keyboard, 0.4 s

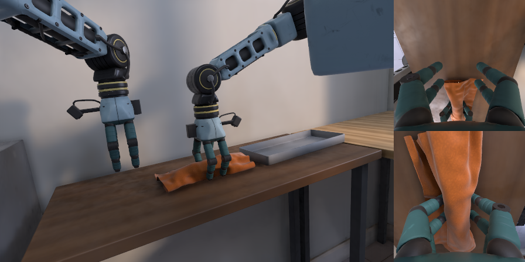R 16 200 531, 0 100 0, 37 0 -93, 29, tips 19 -24 131, 19 22 130, -19 24 130, -19 -25 131. L -172 130 470, 0 100 0, -34 0 94, 59, tips 19 38 131, 19 -38 131, -19 -38 131, -19 38 131. Base. Camera 216, -2 18 98, 99 11 0

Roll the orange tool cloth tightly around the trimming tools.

R> x17 thumb 0 1 -1 middle 0 -1 0 ring 0 2 0 L> x1
